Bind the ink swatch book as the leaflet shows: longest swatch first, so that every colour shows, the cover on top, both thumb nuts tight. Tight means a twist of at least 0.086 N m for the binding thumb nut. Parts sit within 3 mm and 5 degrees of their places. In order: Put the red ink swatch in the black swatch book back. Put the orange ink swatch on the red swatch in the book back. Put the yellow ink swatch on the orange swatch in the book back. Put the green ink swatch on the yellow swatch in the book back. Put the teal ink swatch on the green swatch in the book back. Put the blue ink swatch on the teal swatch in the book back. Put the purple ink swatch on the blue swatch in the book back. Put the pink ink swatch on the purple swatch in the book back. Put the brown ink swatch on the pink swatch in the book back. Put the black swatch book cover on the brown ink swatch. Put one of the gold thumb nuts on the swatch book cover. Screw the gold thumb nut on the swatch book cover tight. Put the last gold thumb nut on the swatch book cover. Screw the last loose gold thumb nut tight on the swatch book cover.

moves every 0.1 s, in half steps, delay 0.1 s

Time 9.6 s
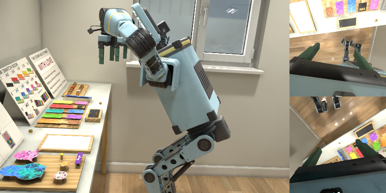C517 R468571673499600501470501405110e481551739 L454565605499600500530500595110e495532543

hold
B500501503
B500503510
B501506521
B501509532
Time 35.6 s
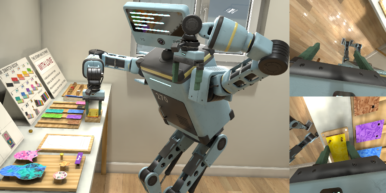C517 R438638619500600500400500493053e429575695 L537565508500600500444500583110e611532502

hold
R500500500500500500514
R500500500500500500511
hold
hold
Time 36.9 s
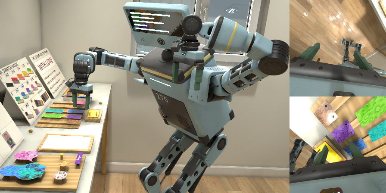C517 R416629616500600500414500550066e428571692 L537565508500600499444500583110e611532502

R392498484500582500500
R392498486500582502500
R396504487500582502500
R398514487500580502500
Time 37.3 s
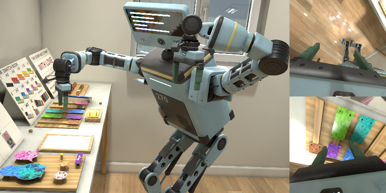C517 R393629612501600500459500591068e425571682 L537565508500600499444500583110e611532502

R422526490500566502500
R455536494500546502503
R481530498500524502500
R494516499500510502496
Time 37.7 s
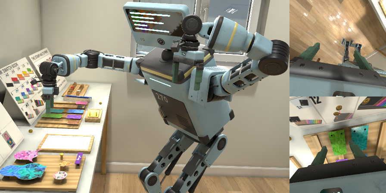C517 R382635611500600500494500600071e424574675 L537565508500600499444500583110e611532502

hold
hold
hold
hold
R498508500
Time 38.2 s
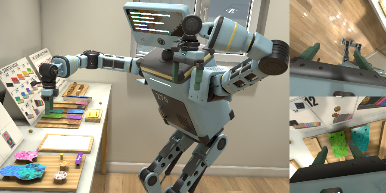C517 R382635610500600500495500600067e424575675 L537565508500600500444500583110e611532502

R496520501500498500503
R498528500
R500530500500500500494
R500520500
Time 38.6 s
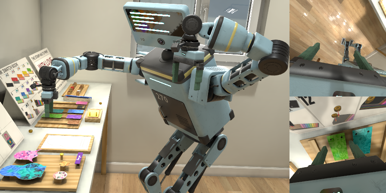C517 R381640610500600500494500600070e424577674 L537565508500600500444500583110e611532502

R500510500500500500479
R500502500
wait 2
R500498500
R500484502500498500500
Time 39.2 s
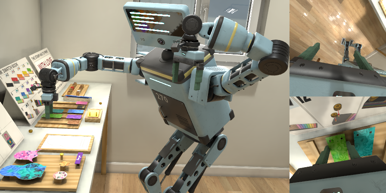C517 R381642610500600500494500600053e424577674 L537565508500600500444500583110e611532502

R504464501500492500500
R530446503500466500500e505468523
R557440507500438500500
R583460511500426498500
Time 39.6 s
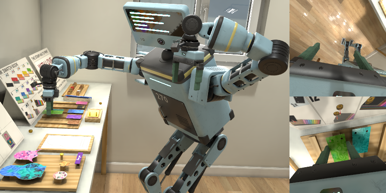C517 R386633611499600500477500597053e425572679 L537565508500600500444500583110e611532502

R600482514500422498500
R608496514501420498500
R608498514502418500500
R610500513500418498500
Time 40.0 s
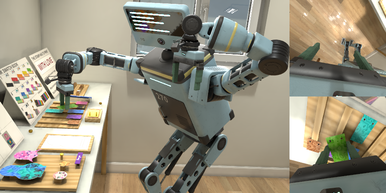C517 R407629614499600500427499568053e427572689 L537565508500600500444500583110e611532502

R608502514500420498500e512496532 Le498500500
R606504514500422498500
R600506514500426498500
R574512509500446498500
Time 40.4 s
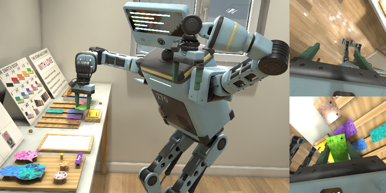C517 R429630618499600500401499516053e429572695 L537565508500600500444500583110e611532502

R544518504502468500500
R519514502502484500500
hold
hold
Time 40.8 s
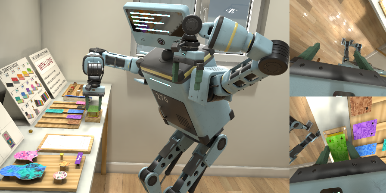C517 R438632619500600500400500494053e429573695 L537565508500600500444500583110e611532502

R500500500
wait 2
R500502500
R502506500500502500500
R502510500
R500512500
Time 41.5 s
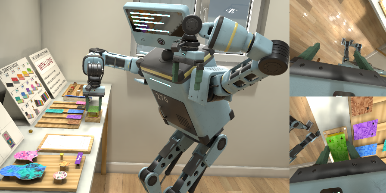C517 R438633619500600500400500495053e429573695 L537565508500600500444500583110e611532502

R500510500
R500510500
R500510500
R500510500
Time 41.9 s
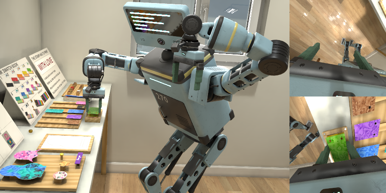C517 R438635619500600500400500495053e429574695 L537565508500600500444500583110e611532502

R500510500
R500510500
R500508500
hold
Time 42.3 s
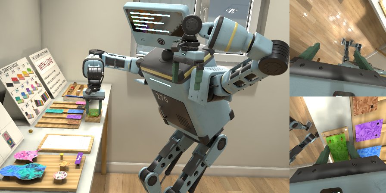C517 R438638619500600500400500495053e428575695 L537565508500600500444500583110e611532502

hold
hold
R500500500500500500514
R500500500500500500511
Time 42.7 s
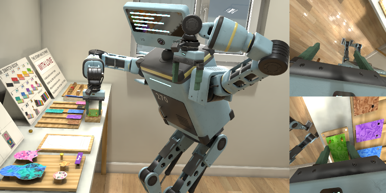C517 R438638619500600500400500495061e428575695 L537565508500600500444500583110e611532502

hold
hold
R500490500
R500472500
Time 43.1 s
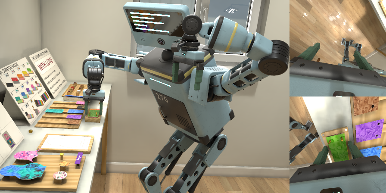C517 R438637619500600500400500495064e429575695 L537565508500600500444500583110e611532502

R479462505500516500500e504480509
R441464512500544500500e507484519
R410474519500568500500e510490518
R396486522500578500500e506500517
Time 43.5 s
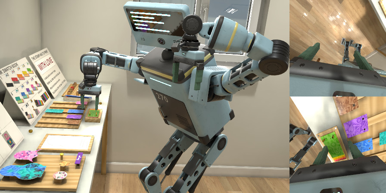C517 R427630621500600500403500523064e430572698 L537565508500600500444500583110e611532502

R390494524500580500504e504500507
R390498524500582500500
R390498524500582500500
R390498522500582502500
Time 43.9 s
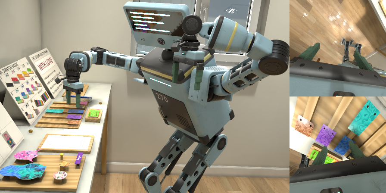C517 R404629626501600500434501575068e430572698 L537565508500600499444500583110e611532502

R392504521500580502500
R396514520500580502500e486498468
R418526517500566502503
R453532509500544502500
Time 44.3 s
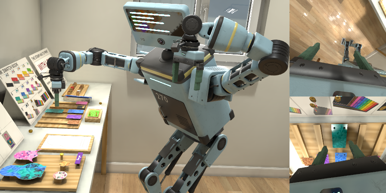C517 R383631630501600500484500599071e428573692 L537565508500600500444500583110e611532502

R482528504500524502496
R496516501
hold
hold
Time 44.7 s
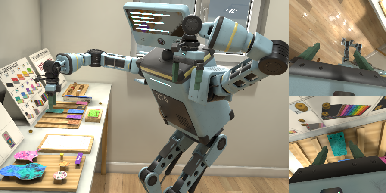C517 R380635630500600500495500600067e427574691 L537565508500600500444500583110e611532502

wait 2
R500510500
R501520498500500500503
R501528498
R500530498500500500496
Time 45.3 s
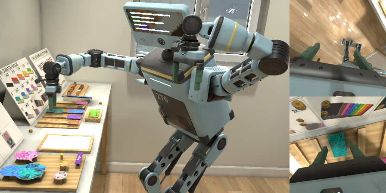C517 R381638630500600500494500600070e427576690 L537565508500600500444500583110e611532502

R500522500
R500510500500500500485
hold
hold
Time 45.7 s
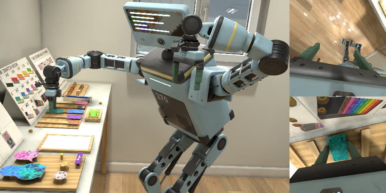C517 R381642630500600500494500600054e427577690 L537565508500600500444500583110e611532502

hold
R500496500
R500482500500498500500
R506464499500490500500
R530448495500466500500
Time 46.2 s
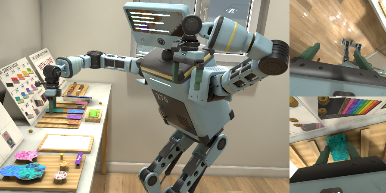C517 R381639630500600500493500600053e427576691 L537565508500600500444500583110e611532502

R557440489500440500500
R584458482500424500500
R602482480502420500500e511490528
R610496478501420498500e507494521
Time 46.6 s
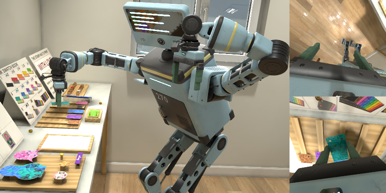C517 R395630627499600500450500586053e430573697 L537565508500600500444500583110e611532502

R610500476500420498500e509498514
R611502476500420498500e504500507
R610500476500420498500e500498498
R610502476500422498500e498494490
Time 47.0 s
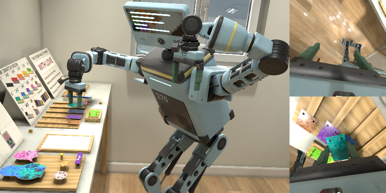C517 R418629623499600500410499543053e430572698 L537565508500600500444500583110e611532502

R602508480500428498500
R575514487501446498500
R543516490500468498500
R519512495500486498500
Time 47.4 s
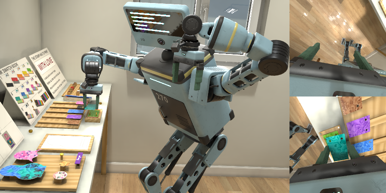C517 R436631619500600500400500498053e429572695 L537565508500600500444500583110e611532502

R506506499500496500500
hold
hold
hold
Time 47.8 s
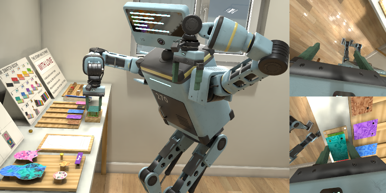C517 R438632619500600500400500495053e429573695 L537565508500600500444500583110e611532502

R500502500
R500506500
R500508500500498500500
R500510500
R500510500
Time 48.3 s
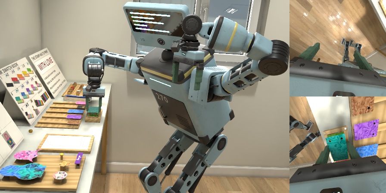C517 R438634619500600500400500494053e429573695 L537565508500600500444500583110e611532502

R500510500
R500510500
R500510500
R500510500
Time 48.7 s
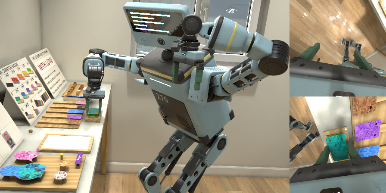C517 R438636619500600500400500494053e429574695 L537565508500600500444500583110e611532502

R500510500
R500508500
hold
hold
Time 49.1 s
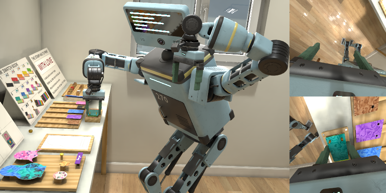C517 R438638619500600500400500494053e429575695 L537565508500600500444500583110e611532502

hold
R500500500500500500514
R500500500500500500511
hold
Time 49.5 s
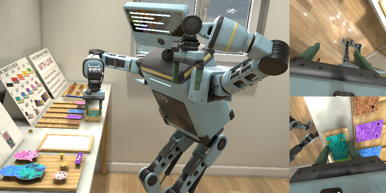C517 R438638619500600500400500494064e429575695 L537565508500600500444500583110e611532502

hold
R500490500
R500472500
R489464507500518500500
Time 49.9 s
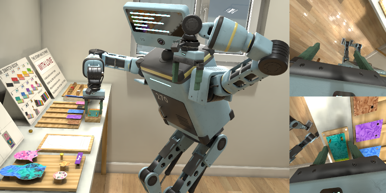C517 R438635619500600500400500494064e429574695 L537565508500600500444500583110e611532502

R471468517500546500500
R455478525500568500500e514492525
R447486527500578500500e513494528
R445492529500582500504e513500528
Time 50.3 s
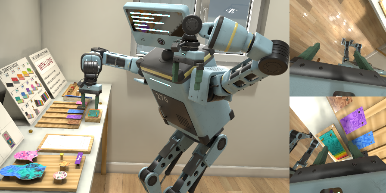C517 R429630623500600500407500538064e431572700 L537565508500600499444500583110e611532502

R447496529500582500500e511502522
R447498529500580500500e511500520
R445500529500580500500
R447508529500580500500
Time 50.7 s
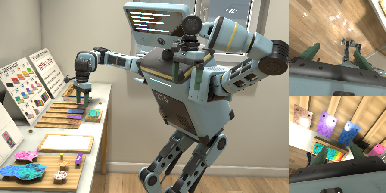C517 R418629629500600499446500584068e433573705 L537565508500600500444500583110e611532502

R453520527502580500500
R466528520502566500503
R482528510500544500500
R492520502500522500496
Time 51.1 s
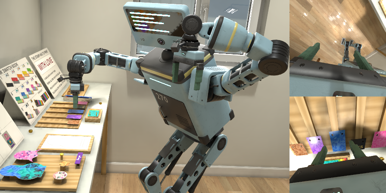C517 R410634634500600500491500600071e434575707 L537565508500600500444500583110e611532502

R498510500500508502500
hold
hold
hold
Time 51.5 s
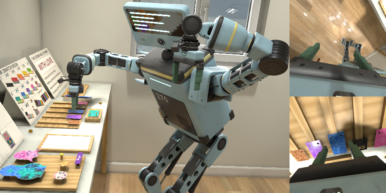C517 R410635634499600500494500600067e434576706 L537565508500600500444500583110e611532502

hold
R500508500
R498520500500500500503
R498528500
R498528500500500500494e497502497
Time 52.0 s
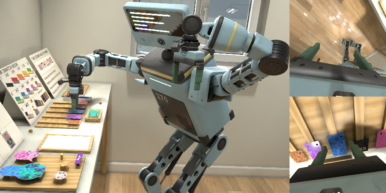C517 R410639634500600500494500600070e434577706 L537565508500600500444500583110e611532502

R500520500e500498500
R500508500500500500479
hold
hold
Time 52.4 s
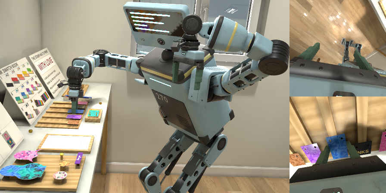C517 R410641634500600500494500600053e434577706 L537565508500600500444500583110e611532502

hold
R500500500
R500486500500498500500
R502468500500492500500
R511456495500466500500
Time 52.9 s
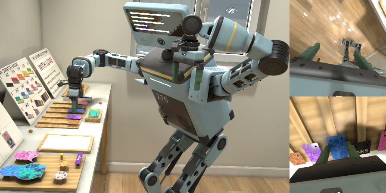C517 R410638634500600500492500600053e434576706 L537565508500600500444500583110e611532502

R523452486500438500500
R536462479500424500500
R547472473500420500500e498486490
R555486471500420498500e492488483
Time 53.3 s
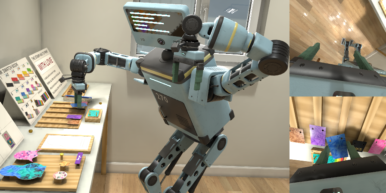C517 R417630630499600500443500582053e433573705 L537565508500600500444500583110e611532502

R557494470500420500500e491492479
R557500470500420500500e489498480
R556502468500420500500e488496474
R554504469500422498500
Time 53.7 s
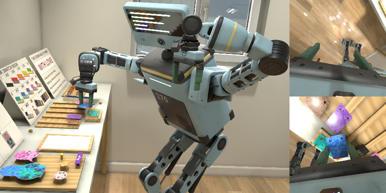C517 R429630623499600500407499536053e431572700 L537565508500600499444500583110e611532502

R551508472500428500500
R538514479500446500500
R522516489500468500500
R509510496500486498500
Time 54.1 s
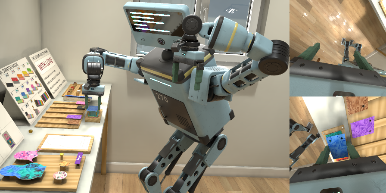C517 R438632619499600500400499496053e429573695 L537565508500600500444500583110e611532502

hold
hold
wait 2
R500502500
R500508500
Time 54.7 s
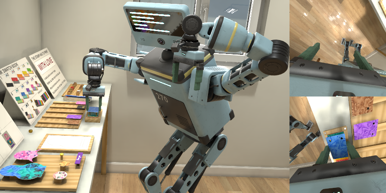C517 R438632619500600500400500494053e429573695 L537565508500600500444500583110e611532502

R500510500
R500510500
R500510500
R500512500
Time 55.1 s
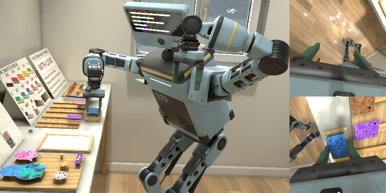C517 R438635619500600500400500494053e429574695 L537565508500600500444500583110e611532502

R500512500
R500510500
R500508500
hold
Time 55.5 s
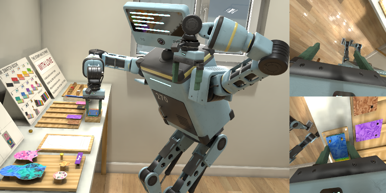C517 R438637619500600500400500494053e429575695 L537565508500600500444500583110e611532502

hold
hold
R500500500500500500514
R500500500500500500511
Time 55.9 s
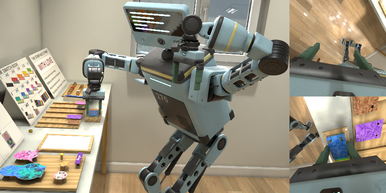C517 R438637619500600500400500494055e429575695 L537565508500600500444500583110e611532502

hold
hold
R500490500
R498472499e500484502
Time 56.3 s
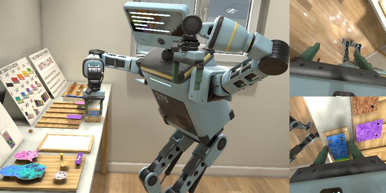C517 R438636619500600500400500494064e429575695 L537565508500600500444500583110e611532502

R489464496500516500500e500480500
R474470494500546500500e501484496
R461480491500570500500e499492494
R455488490500578500500e498494490
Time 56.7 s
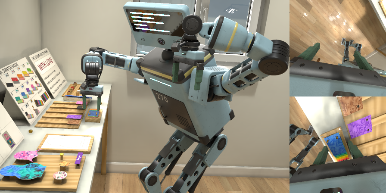C517 R433630618500600500403500524064e429572694 L537565508500600499444500583110e611532502

R452494489500580500504e497492486
R452496489500582500500
R452498489500582500500
R452502489500580500500
